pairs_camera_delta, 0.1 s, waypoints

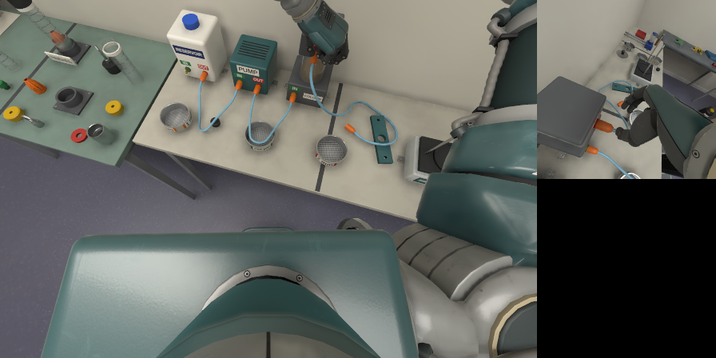R 138 -318 501, 7 6 100, 95 31 -8, 37, tips 14 21 124, 24 73 126, 6 73 126, -10 41 61, -22 39 55. Base. Camera 641, 0 -31 -95

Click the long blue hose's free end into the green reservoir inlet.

position x=+107 y=+63 z=+41 rotation rx=-5.3 ry=-8.8 rz=-20.9 grip=+1 thumb thumb_x=+0 thumb_y=+0 thumb_z=-1 index index_x=+0 index_y=+0 index_z=+0 middle middle_x=+0 middle_y=+1 middle_z=+0 ring ring_x=+0 ring_y=-1 ring_z=+5 little little_x=+0 little_y=+0 little_z=+3 | base forward=+0 left=+0 turn_left=+0.0
